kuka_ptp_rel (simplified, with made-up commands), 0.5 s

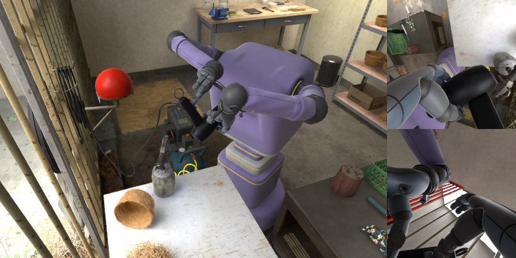R joints 135 10 -101 96 14 -61 82, 621 85 502, 92 13 -38, 28 47 84, 83, tips 16 -11 104, 26 92 107, 7 92 107. L joints 125 25 -92 60 140 -104 152, 567 110 391, -8 -89 -45, 47 -43 77, 48, tips 17 -9 106, 26 -73 107, 7 -73 107. Torso joints 223. Camera 1132 566 923, -56 -54 -62, -70 72 0

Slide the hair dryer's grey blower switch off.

R: PTP_REL {A1 -1.26, A2 -1.48, A3 0.01, A4 0.54, A5 -1.26, A6 -2.15, A7 0.67}
L: GRIP(33.3)
